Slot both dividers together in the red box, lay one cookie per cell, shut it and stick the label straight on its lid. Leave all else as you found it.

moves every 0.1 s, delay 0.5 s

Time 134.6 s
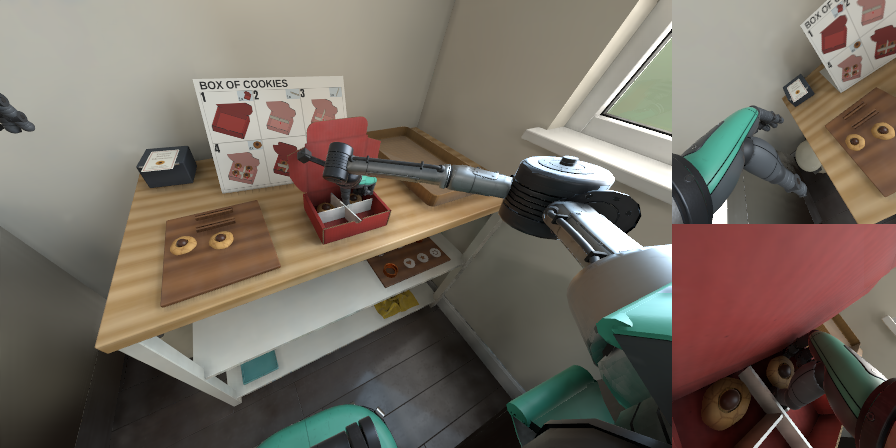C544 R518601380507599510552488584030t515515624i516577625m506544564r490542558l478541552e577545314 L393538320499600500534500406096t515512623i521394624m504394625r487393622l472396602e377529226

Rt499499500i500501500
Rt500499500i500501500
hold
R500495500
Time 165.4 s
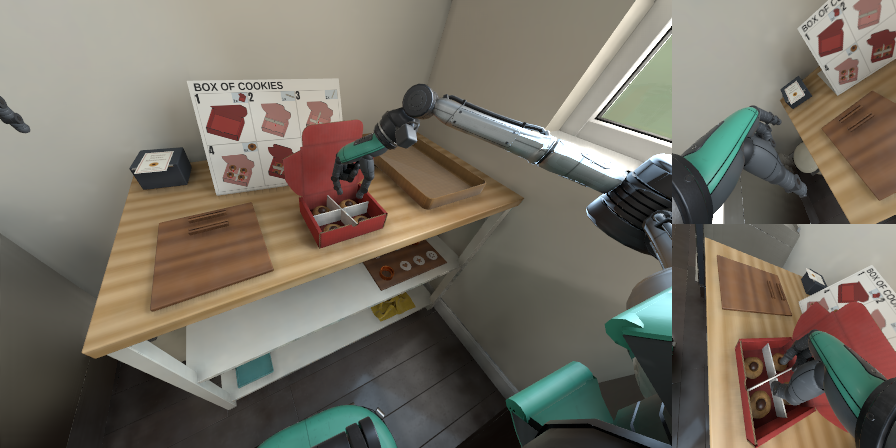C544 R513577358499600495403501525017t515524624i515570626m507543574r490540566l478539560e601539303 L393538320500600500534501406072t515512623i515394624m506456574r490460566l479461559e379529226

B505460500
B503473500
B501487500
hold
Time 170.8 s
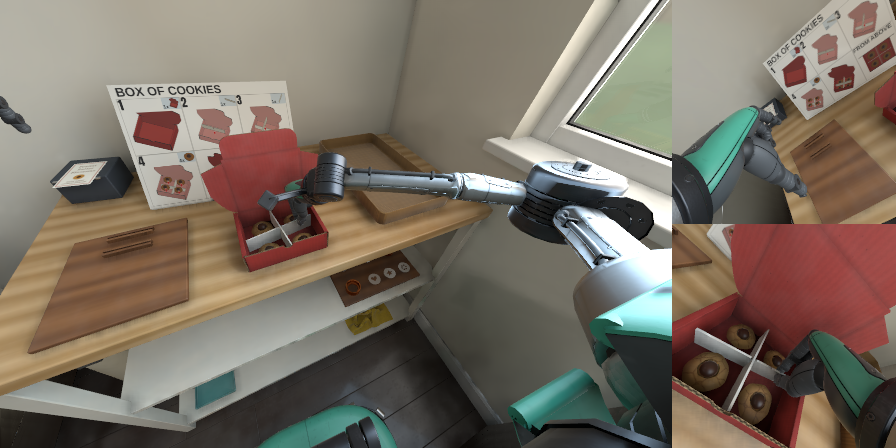C544 R481596356494599508446490583000t515536625i517550625m507543565r490541558l478541553e582545313 L393538320499600500534500406072t515512623i515394624m506456574r490460566l479461559e377529226

hold
hold
R499500499
R498500499
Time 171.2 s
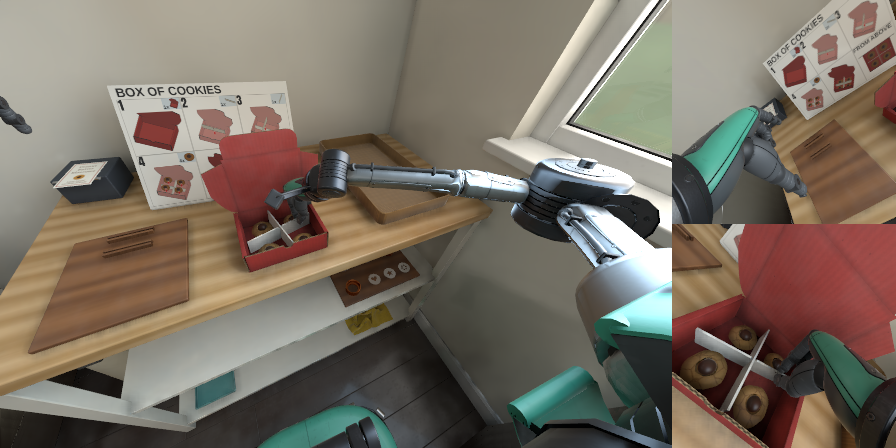C544 R481596356494600508442490581000t515536625i517549625m507544564r490541558l478541552e582545313 L393538320499600500534500406072t515512623i515394624m506456574r490460566l479461559e377529226

R499500499500501500500
hold
R500499500
Rt501510497i500496499r500501500
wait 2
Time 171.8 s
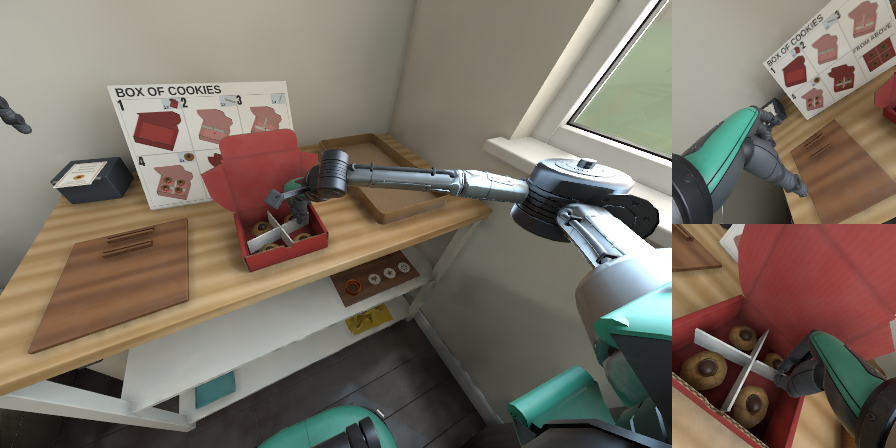C544 R481597356494599508442490581000t515536625i517549625m507544564r490541558l478541552e581545313 L393538320499600500534500406072t515512623i515394624m506456574r490460566l479461559e377529226

hold
hold
R501499500
hold
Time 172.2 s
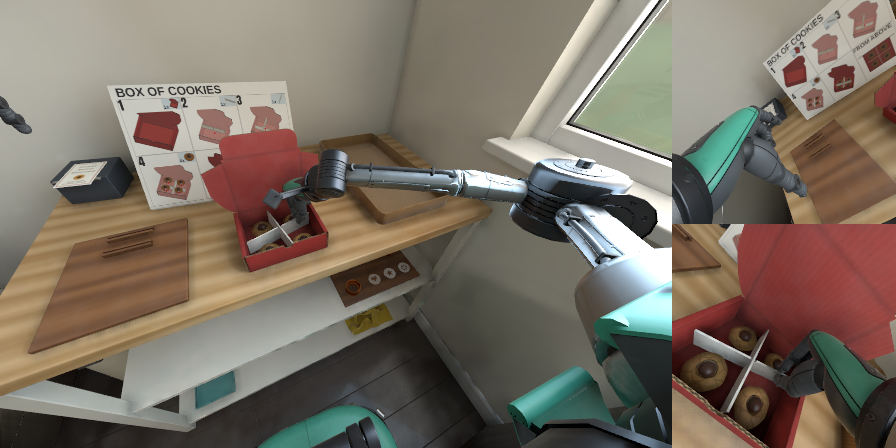C544 R481596356494600508443490581000t515536625i517550625m507544564r490542558l478541552e581545313 L393538320499600500534500406072t515512623i515394624m506456574r490460566l479461559e377529226

hold
hold
R501500500500501500500
R501500499501502500500
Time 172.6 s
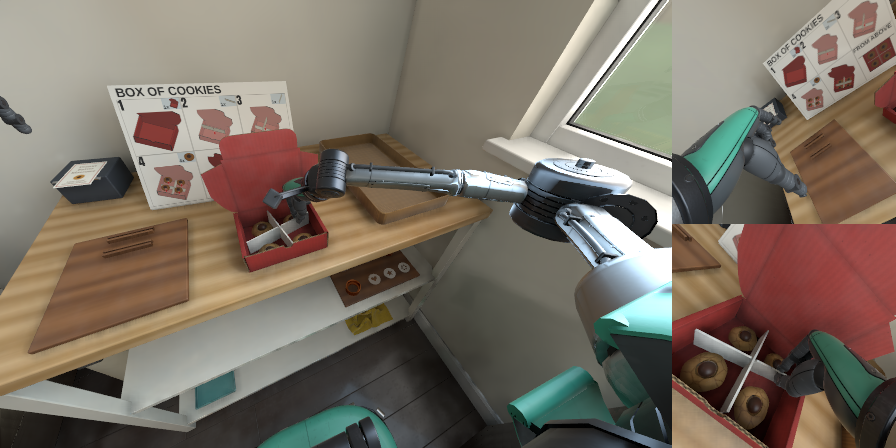C544 R481596356494600508443490581000t515537625i517550625m507544565r490542558l478541552e581545313 L393538320499600500534500406072t515512623i515394624m506456574r490460566l479461559e377529226

hold
R500500499500501500500
hold
hold
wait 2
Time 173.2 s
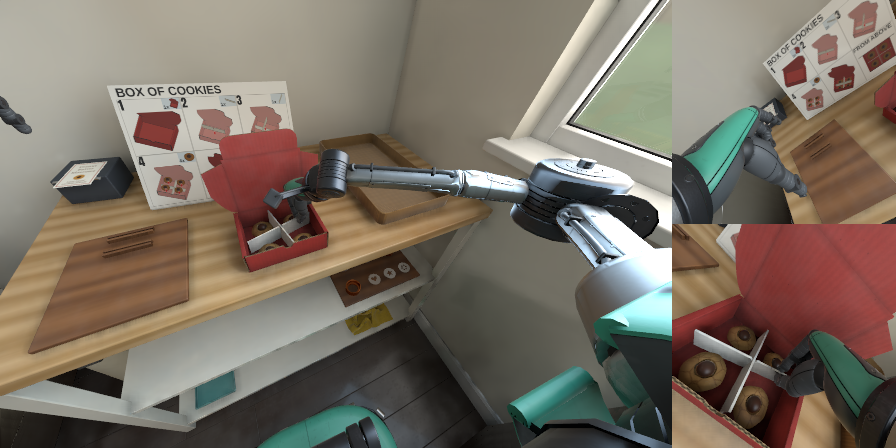C544 R481596356494599509444489582000t515537625i517550625m507544565r490542558l478541552e581545313 L393538320499600500534500406072t515512623i515394624m506456574r490460566l479461559e377529226

R500499499500501500500
hold
hold
R500500500
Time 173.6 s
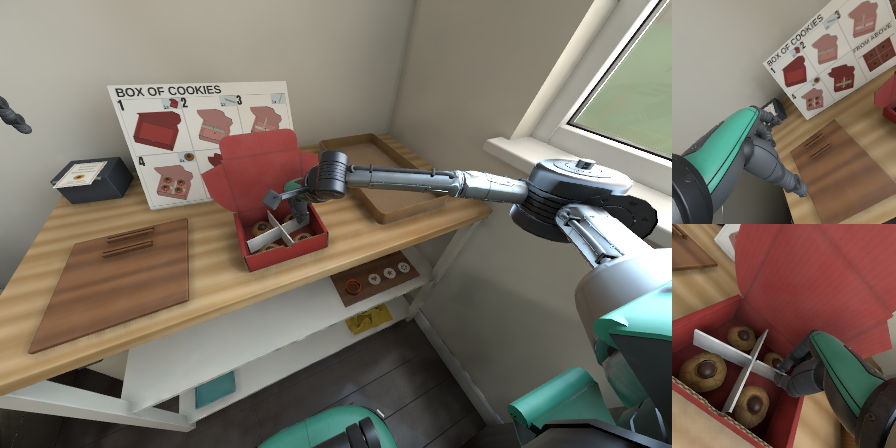C544 R481596356494599509445490583000t515537625i517550625m507544565r490542558l478541552e581545313 L393538320499600500534500406072t515512623i515394624m506456574r490460566l479461559e377529226

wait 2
Rt501505498i500498499
Rt500499500i500501500
hold
Rt500499500i499503501
Rt500499500i499504501
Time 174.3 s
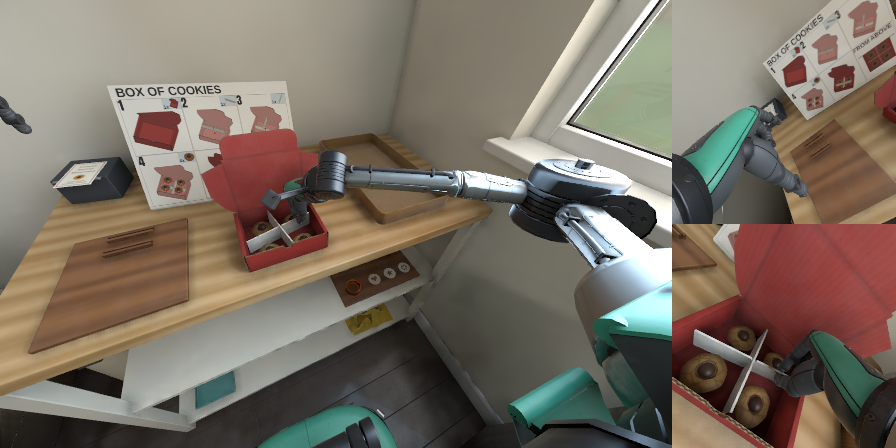C544 R481596356494599509446490583000t515537625i517550625m507544565r490542558l478541552e581545313 L393538320499600500534500406072t515512623i515394624m506456574r490460566l479461559e377529226

Rt500498500i499505501
Rt500493500i498513501m500499504r500499502l500499502
Rt500495499i498514501m500500506r500498504l500500503
Rt501498500m500500506r501497504l501498505
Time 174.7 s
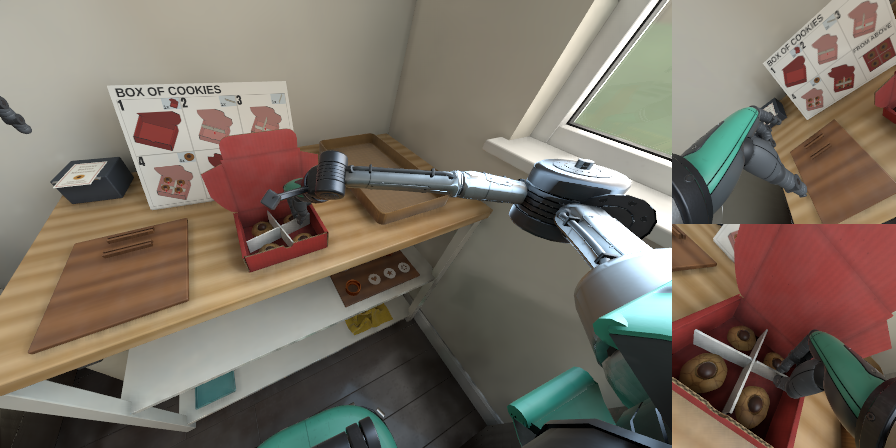C544 R481596356494599509446490583000t515534625i517550625m507544565r490542558l478541552e581545313 L393538320499600500534500406072t515512623i515394624m506456574r490460566l479461559e377529226

Rt500502500i500502499m500500505r500498503l500500503
Rr500500502l500500502
Rt500502500r500500502l500500502
R500496500m500500501r500500502
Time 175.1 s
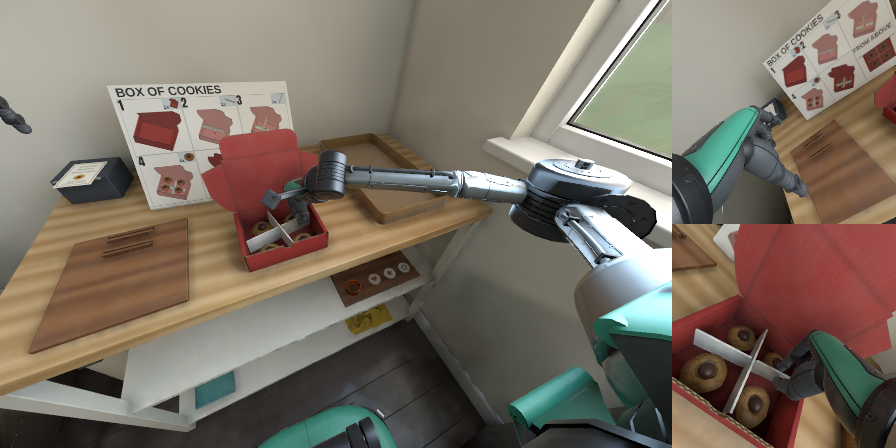C544 R481596356494599509446490583008t515529625i515560627m507544568r490541560l478541554e581545313 L393538320499600500534500406072t515512623i515394624m506456574r490460566l479461559e377529226

R500491500r500500502
R500485500
R500482500r500501501l501499501
R500484500r500501501
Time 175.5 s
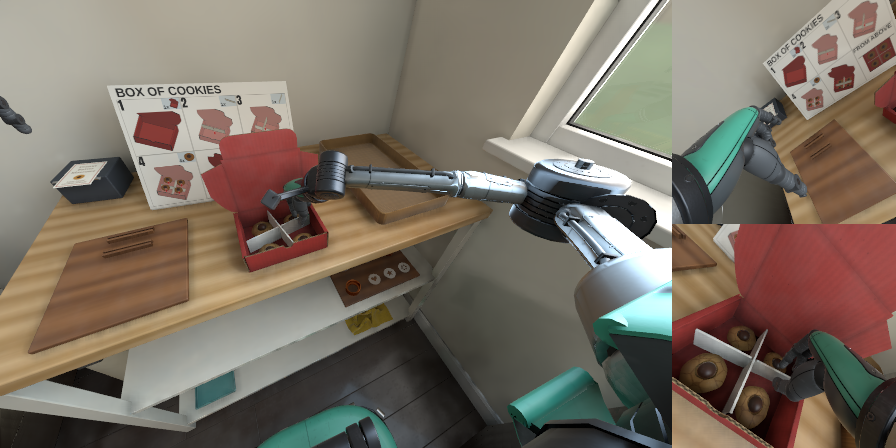C544 R481596356494599509446490583007t515531625i515562626m507544573r490539563l478540557e581545313 L393538320499600500534500406072t515512623i515394624m506456574r490460566l479461559e377529226

R500491500
hold
hold
hold
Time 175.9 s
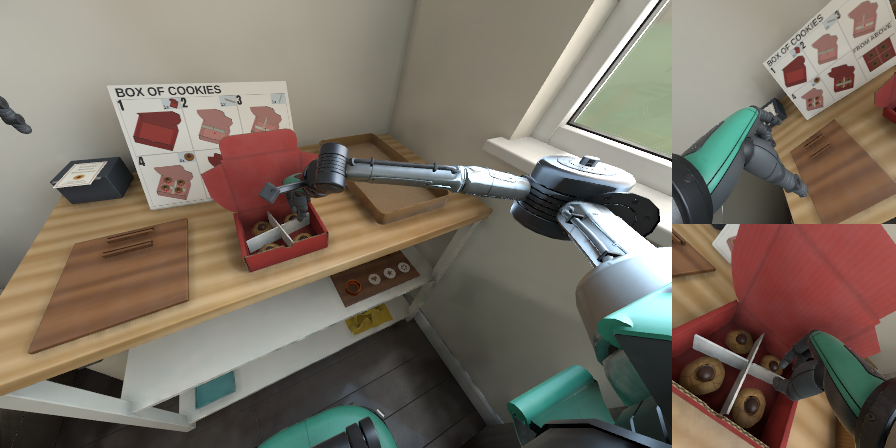C544 R481591356494599509446489583007t515531625i515562626m507544574r490540565l478540559e581544313 L393538320499600500534500406072t515512623i515394624m506456574r490460566l479461559e377529226

hold
R499489496t500495500i500505500 L512507501500506500500t500495501i500505501
R497478493501501501500t500492500i500508500 L525515502500514501500t500489502i500511502
R496467490e499486502 L534523503500520501500t500488501i500512501
R495461489502501501500e497483503 L539529503501523501500t500488500i500513500
R494457489502502501500t500499500e495483503 L542532503501525501500t500490500i500511500
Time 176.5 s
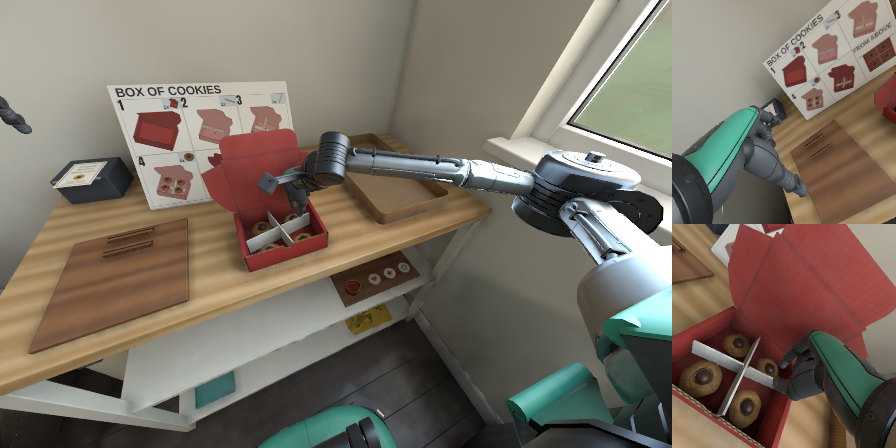C544 R481589356494599509446490583007t515531625i515562626m507544574r490540566l479539560e581543313 L393538320499600500534500406072t515512623i515394624m506456574r490460566l479461559e377529226

R494456491502503501500e493484503 L543533503500527501500t500489500i500512500
R494455494503503500500e489482504 L543532504500528501500t500488500i500512500
R494456497503503500500e488482504 L543532503500528500500t500490500i500510500
R492456501503504500500e485481504 L543531503501528500500t500491500i500505500
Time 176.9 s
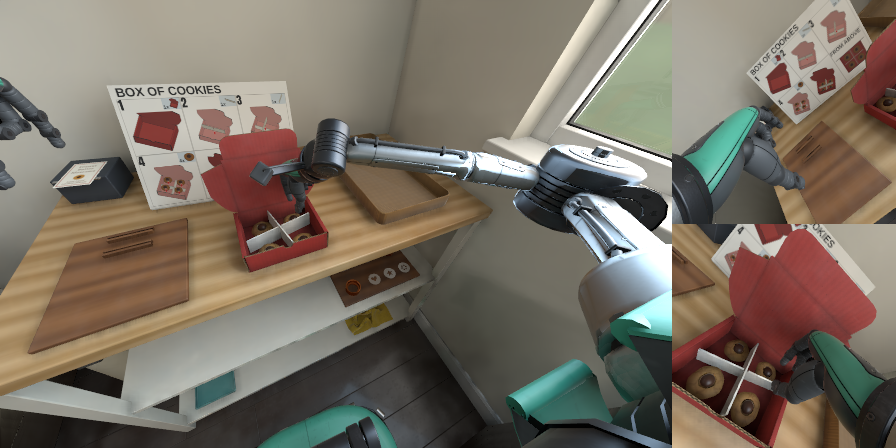C544 R480579353493599510447488584018t515524625i515570626m507544574r490540566l479539560e581538314 L404545321498600500513501401054t515500625i515407626m506456574r490460566l479461559e377533226

R490457505502504500500e481481504 L544530503501528501500t500500499i500503500
R487460510502504501500e477482504 L544530502501528501500t500493498i500511498m500500498r500500498l500500499
R484465516502504501500e475484504 L543530502502527501500t500498500i500501500m499500500r500500499l500501500
R481475522502504501500e475487503 L542530503503526501500t500494500i500505499m500501500l500500499
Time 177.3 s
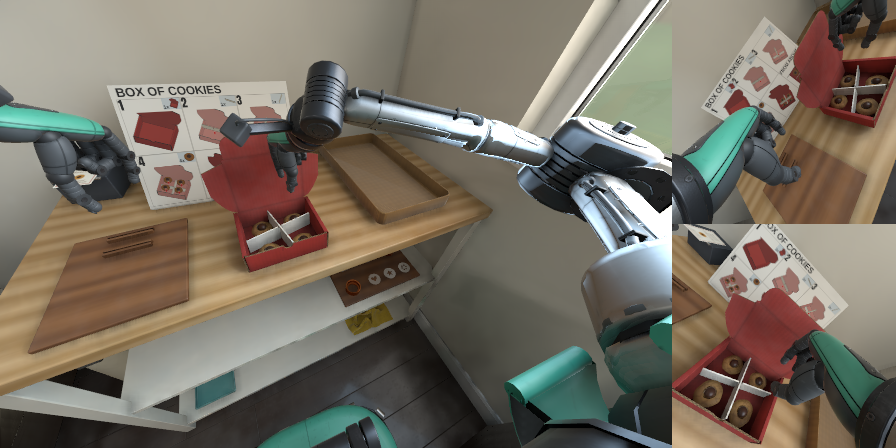C544 R477560350493599515450484585018t515523625i515570626m507544574r490540566l479539560e577531316 L422559323496600501474500404032t515486625i515423625m506456574r490460566l479461559e378538230

R479487525501504501500 L540530503503524502500t500501501i500495501m500500501r500500501l500500501
R483498522 L531524503503519501500
R489508516500501501500 L521521501502514501500
R494506509 L511511501501507500500
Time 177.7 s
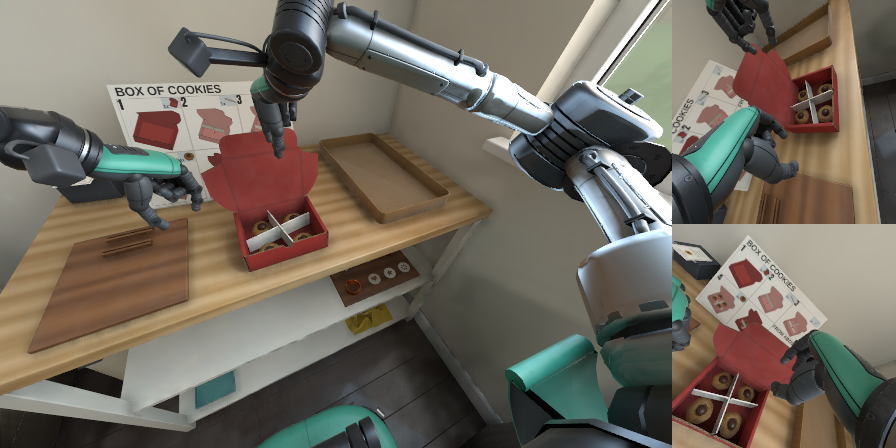C544 R473543353493598518455481587018t515523625i515570626m507544574r490540566l479539560e568523317 L440572324496600504437500422020t515480623i515432625m506456573r490460565l479461559e381544238

R497502503
R500500500501501501500 L501501500500501500500
L500500499
hold
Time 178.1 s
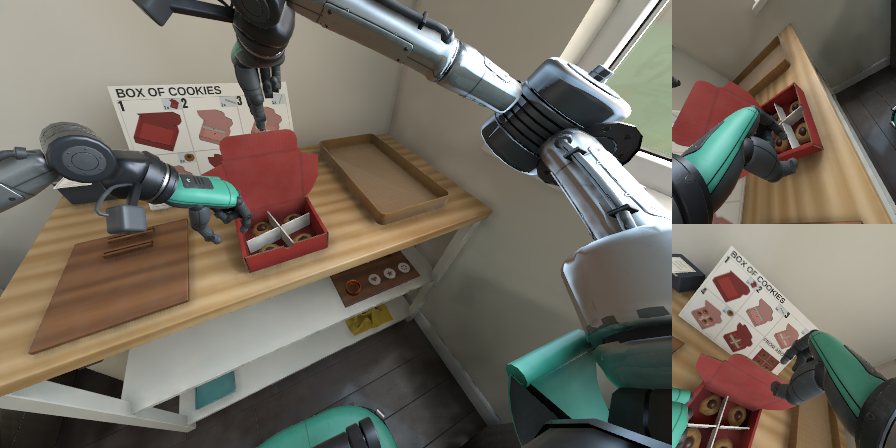C544 R465539362493598519459480589018t515523625i515570626m507544574r490540566l479539560e559522318 L455584325496600509416501446022t515479624i515427625m506456574r490460566l479461560e386550245

hold
R500500500
hold
R500501499t500504500i499497500 L499501500t500496500i500503500
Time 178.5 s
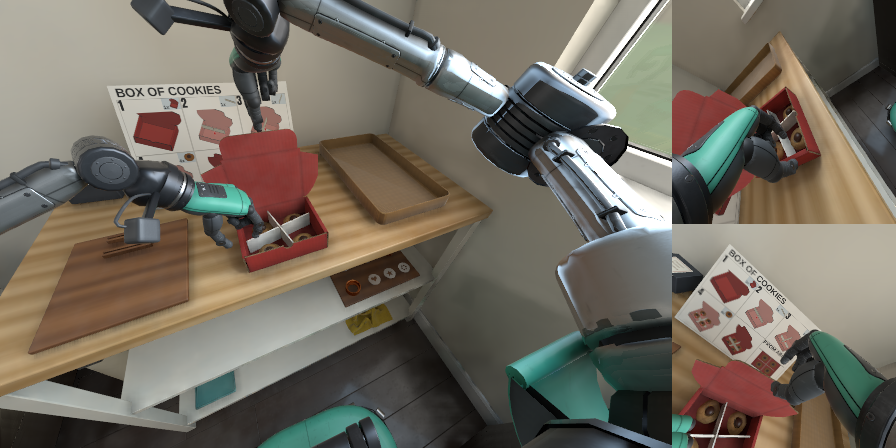C544 R464540364492598519460479589018t515523625i515570626m507544574r490540566l479539560e559523319 L457586326496599510413501450023t515479624i515427626m506456574r490460566l479461560e387550246

R499509498t500506500i499494500 L496510500500499500500t500494500i500505500
R499517498501500501500t500506500i500494500 L492518500i500505500
R499520498t500505500i501493500 L492521502t500495500i500506500
R500516499t500505500i501494500 L496518504t500496500i500506500
R500510499t500505500i501494500 L499510503t500496500i500506500
Rt500505500i500494500 Lt500496500i500506500
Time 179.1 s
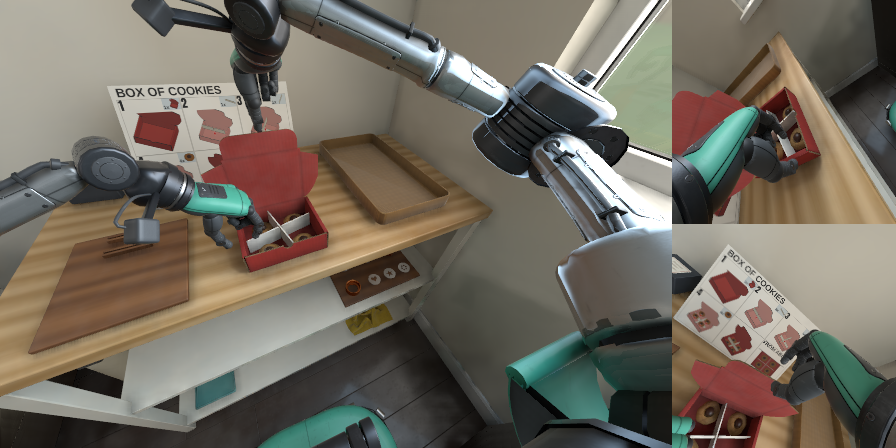C544 R464540364492598519461479589016t515525625i515569626m507544574r490540566l479539560e559523319 L456587326496599510413501450020t515477625i516428626m506456574r490460566l479461560e387551245

Rt500505500i500494500 Lt499496500i500506500
Rt500505500i501493500 Lt499495500i500506500
R500499500t500506499i501494499 Lt500495500i500501500
Lt500495500
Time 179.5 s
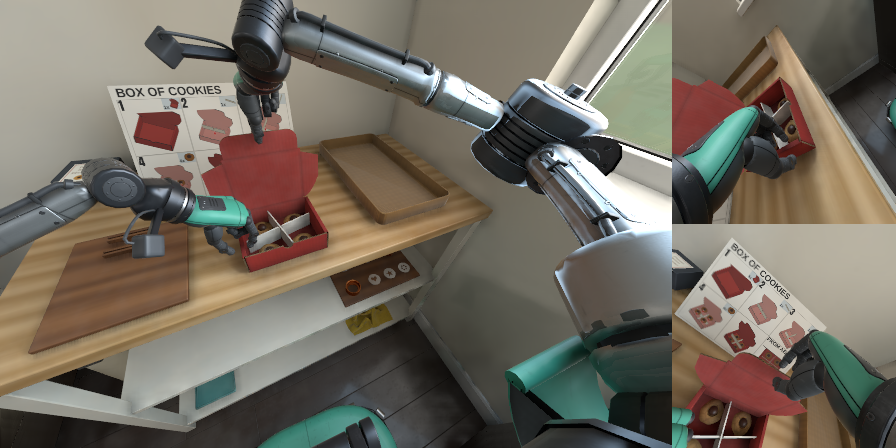C544 R464548363491598520461478589005t515532625i516561626m507544574r490540566l479539560e560527319 L454595326496600509414501450010t515471625i516436626m506456574r490460566l479461560e387554244

Rt500509497i501491497r500500499l500500499 Lt500495500i500499499
Rt502517493i503483492m500500497r500500497l500500498 Lt500496499i501506499
Rt503523490i505476489l501500497 Lt501489495i502515495m500500498r500500498l500500498
Rm500500497r500500497 Lt502482492i504523491m500500497r500500497l501500497
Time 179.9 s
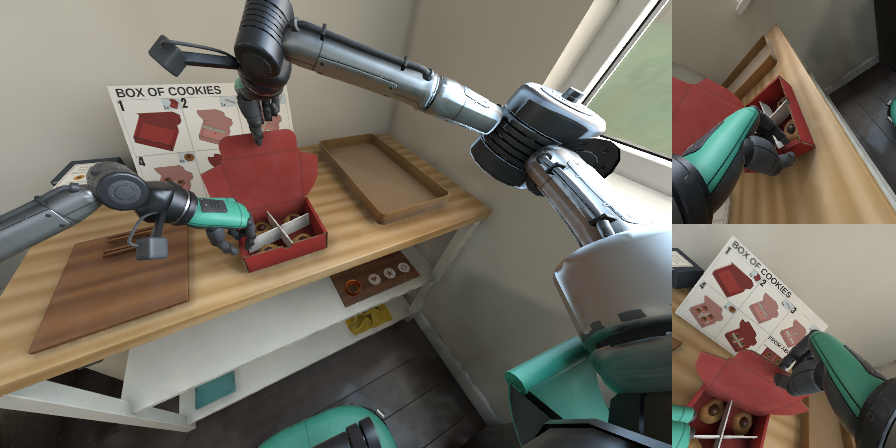C544 R464548363491598520461478589000t515538625i516554626m507544574r490540566l479539560e560527319 L454595327496599509414501450002t515466625i516441626m506456574r490460566l479461560e387554244

Rm500500497r500500497l501500497 Lt503478491i505524490m500500497r500500497
Rm500500497r500500497 Lm500500497r500500497l501499497
Rm500500497r500500497l500500498 Li504522490m500500497r500500497
Rm500500497r500500497l500500498 Lm500500497r500500497l500500498
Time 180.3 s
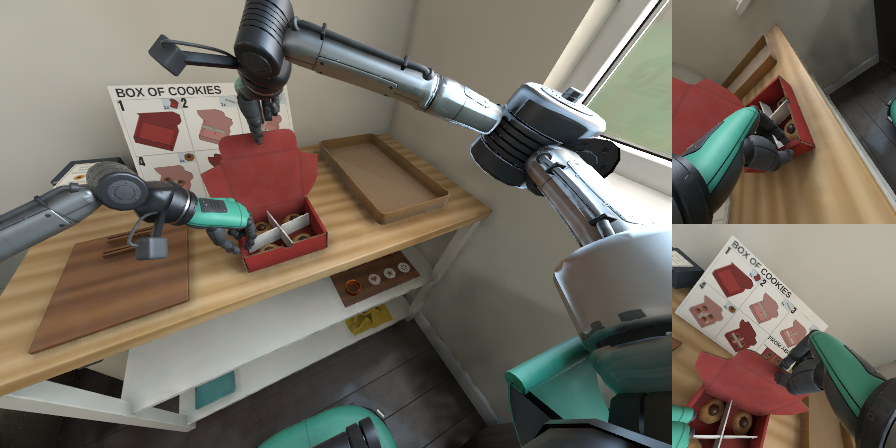C544 R464548363491598520461478589000t515540624i517552625m507544572r490540564l479539558e560527319 L454595326496599509414501450000t515463625i516441626m506456574r490460566l479461560e387554244

R501499500502500501500 Lm500500497r500500497l500500498
R502500497512500505500m500500497r500501498l500501498 L500501500
R503502494523500510500e522510498 Lm500500497r500499497l500499498
R504503491525499511500e523511497 Le498498500
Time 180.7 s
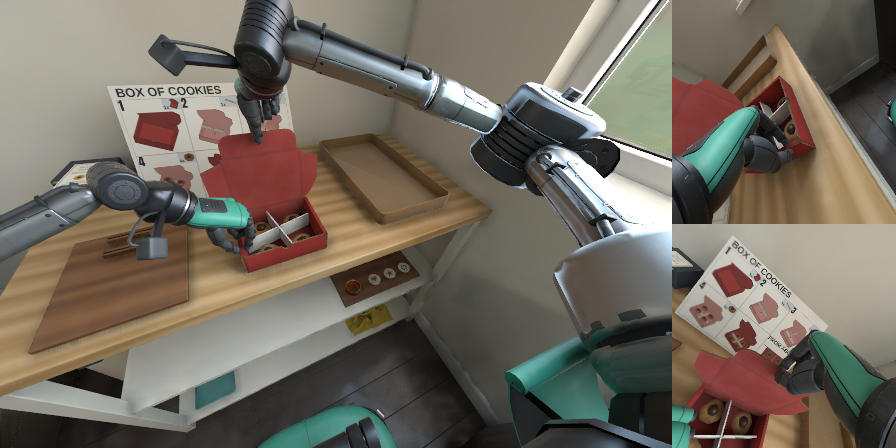C544 R464548363491598520461478589000t515540624i517552626m507544568r490540560l479539555e560527319 L454595327496599509414501450000t515462624i516444626m506456570r490460562l479460556e387554244

R504503491522499510500m500501498r499501499l500501499 Lm500500497l500499498
R504505491520500509500 L500500499500500500500m500499498r499499499
R504507490520500509500 L500501499
R505510489520500509500r500502499l500501499
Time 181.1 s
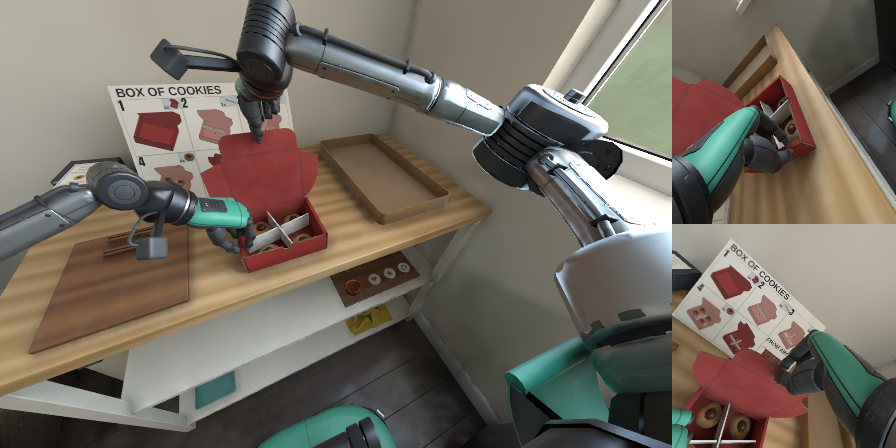C544 R464548363487594531462466586000t515540624i517552626m507544565r491540558l479540552e565529318 L454595327496599509414501450000t516462624i518444626m506456567r490460559l479460554e387554244

R505513489519500509500e507519497 Lm500500499r500498499l500499499
R505517490519500509500e504520497
R504520492520500508500t503520492e501522497
R503524494519500508500e498524498
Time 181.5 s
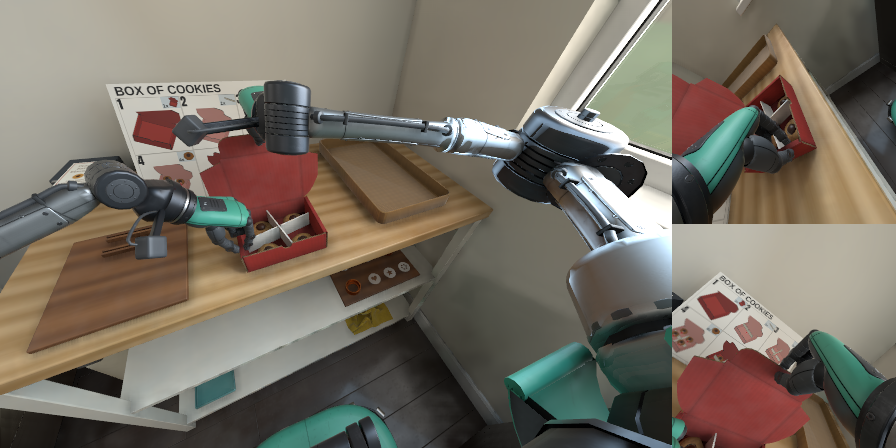C544 R465548360474576559469436570000t515540624i516552626m507545563r490541557l478541551e572535317 L454594326496599510414501449000t516462624i518444626m506455563r490459557l478459551e386553244

R502526496519500508500t502517492i505475488e494524498
R501528498517500507500
R500526500515500506500
R499524502513500506500
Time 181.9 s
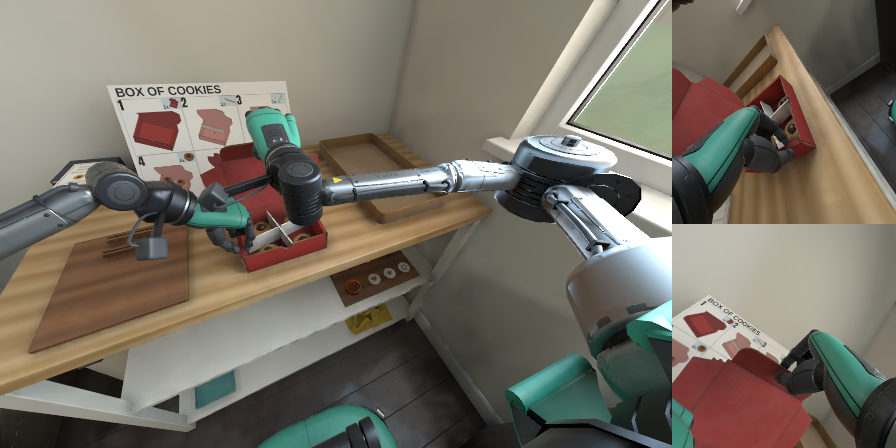C544 R467552356465552578479415548000t515542623i516554626m507545562r490543556l478542551e574543316 L454595327496599510414501449000t515462624i518444626m506455563r490457556l478458551e386553244

R498522504511501505500t503521492 Lt504478491
R497521505507501502500
R497519506503500500500
R498514505
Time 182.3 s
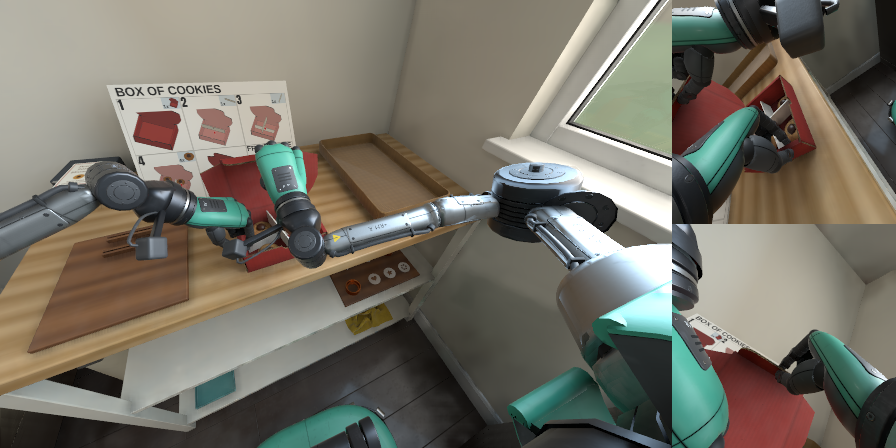C544 R468558354460525588490403523000t515540624i516553626m507545562r490543556l478542551e571552315 L454595327496599510414501449000t515462624i518444626m506455562r490457556l478458550e386553244

R499510503499501499500t502519491
hold
hold
R500501501492500496500t502514494i504478491e505492502 L500500500t503484494i501517493
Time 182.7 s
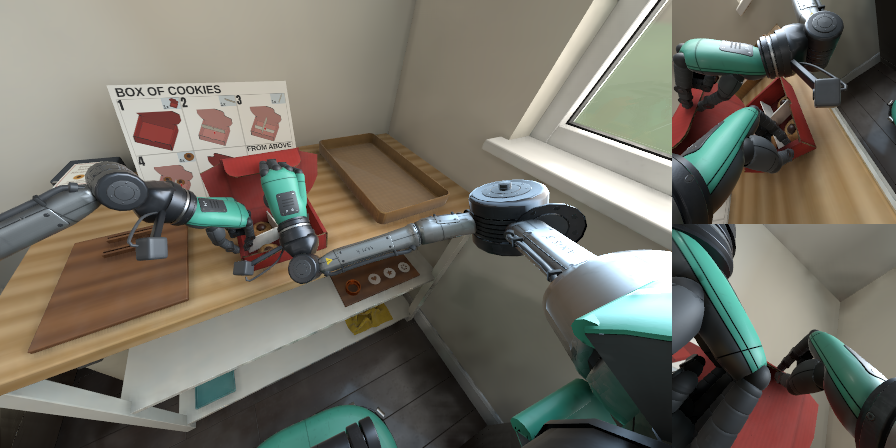C544 R467564355459507591497400507000t515540624i516557627m507545562r490543556l478542551e567557315 L454595327496599510414501449000t516462624i518444626m506455562r490457556l478458550e386553244

R501495500487500493500t500505499i501492498 L500498499t501494498i500506498
R501490499486501492500t500500501i500501500 L501492497t500501500i501500500
R501487499486501493500t500499500i500502500 L501487496500499500500t501501500i501499500
R501485500486501494500t500498500i500502500 L499485496500495497500t501502500i501499500
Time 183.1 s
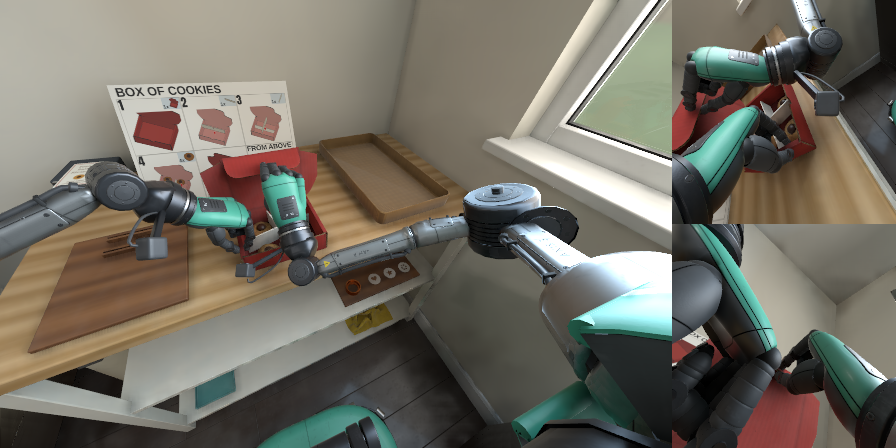C544 R467564355459505591498400505000t515540624i516557627m507545562r490543556l478542551e567558315 L454595327496599510414501449000t516462624i518444626m506455562r490457556l478458550e386553244

R501485500487500494500t500497499i500502499 L496486497499491494500t500503500i500499499
R500485500487500494500t500494500i499505499m500500502r500499501l500499501 L491487499498485491500t499507500i499494500m500501504r500502504l500502503
R500485500487500494500t500489500i499509498r500499502l501497503e504481502 L486488502497480488500t499511500i498489500m500501506r500501503l500501503
R501484496487500493500t500487500i499510498m500499507r500498506l500499504 L483488505497477486500m500501507r500502507l501502506
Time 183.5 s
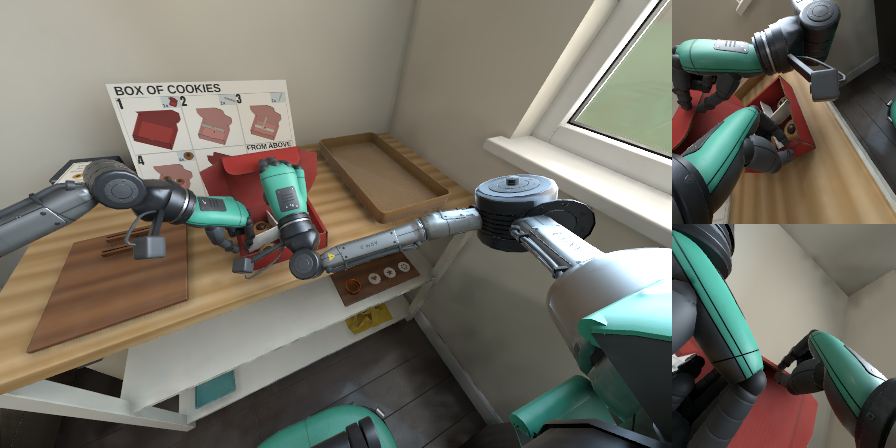C544 R467561354460521589491402519000t515540625i516559627m507545562r490543556l478542551e571552315 L454592326496599510414501450000t515463624i517441626m506455562r490457556l478458550e386552244

R504483492486500493500t500491500i500506499m500499504r500499504l500499503 L481487507497476486500t500506500m500500503l501501503
R507484490484500496500i500502500m499499507l501500505 L481486507497476486500m500500502r500500504
R509484493483500498500i500499501m499500506r500498503l501499504 L481485507497476486500m500500502r500500502l500500502
R512482502480500500500m500500502r500498503l501500504 L480486507497476486500r500500502
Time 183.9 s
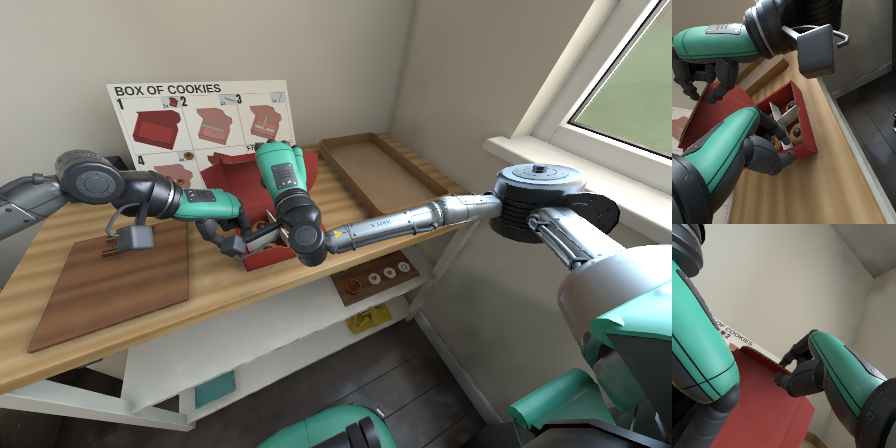C544 R468556354463541583484409538004t515535624i515563626m507545563r490542556l478541551e574546315 L452587325504600508424508436007t515468624i517438626m506456565r490458558l478459552e383551238

R515478512477500502500m500500502r500499503l500500502 L479486507497475486500m500500502
R521478522474500503500e522481491 L480486507497475486500m500500502r500501501l500500502e495493486
R526481530473500505500r500501501e523484489 L480485507497475486500m500500502
R531492535474500508500r500501501e527493486 L481485508497476486500m500500502r500500501l501500501
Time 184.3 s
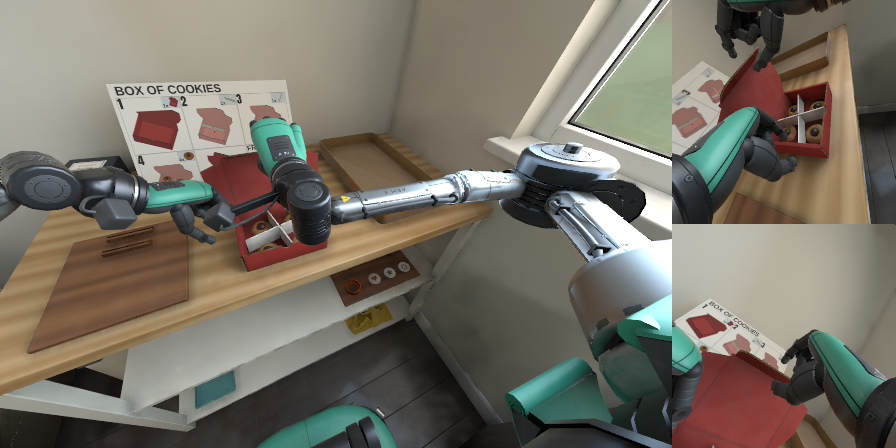C544 R470550350466561572477421556018t515524624i515571625m506543571r490541561l479539557e577539315 L445581328522597508453518413018t515476624i516430626m506456570r490459564l478460556e380550231

R533505537476499511500r500501501e526502485 L482485510497476486500
R534517536477499513500e526507484 L483484513497475486500
R532525533477498515500 L485483516497475486500
R529530529478498514500 L489482519498476486500l500501500
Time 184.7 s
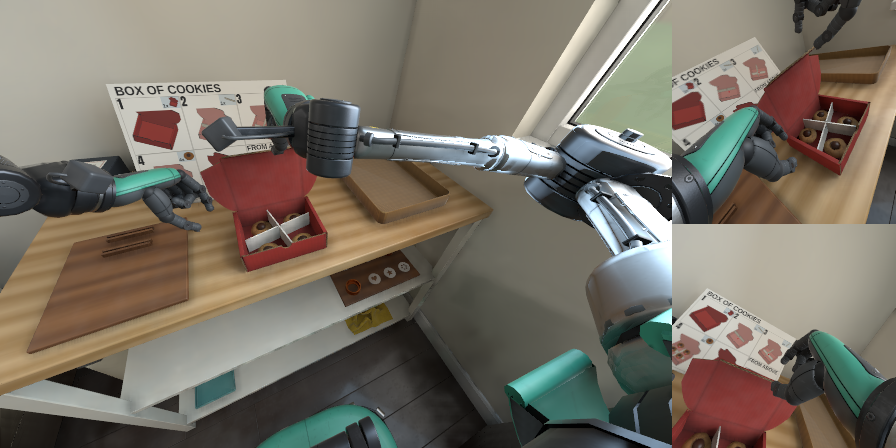C544 R477542356464580548479443580018t515524624i515570626m506543573r490539565l479539559e586533312 L437575331537592515491520402018t515476624i516430626m506457572r490460566l478460559e378548225

R524531524480498513500 L492483521498477486500
R515527517483498510500 L497488520498481489500
R507521509487498507500 L501493516499486492500
R501512503493499504500 L502498509499493495500
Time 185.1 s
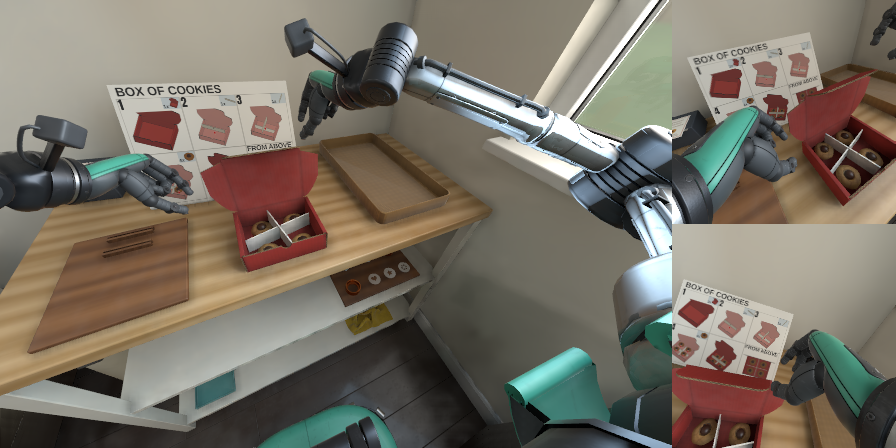C544 R490546370450585518485471595018t515524624i515570626m506543574r490540566l479539559e596535306 L430568336548583527530513406018t515476624i516430626m507457574r490460566l479460559e378547225

R500505500497500501500 L501499502500497498500
hold
L500500499
hold
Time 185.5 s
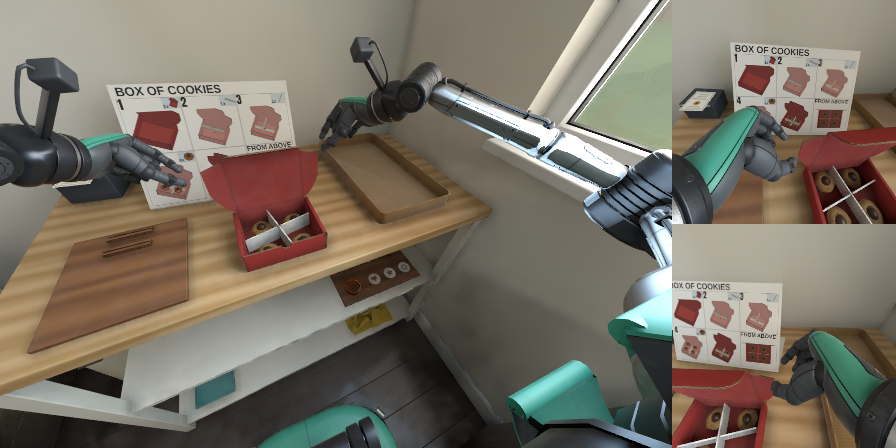C544 R498557378435576493484495599018t515524624i515570626m506543574r490540566l479539559e598539304 L427562345552575540558503419018t515476624i516430626m507457574r490460566l479461559e380548232

hold
hold
hold
R493505499499500499500t500502500i500496500 L505507505498502499500t500498500i499504499
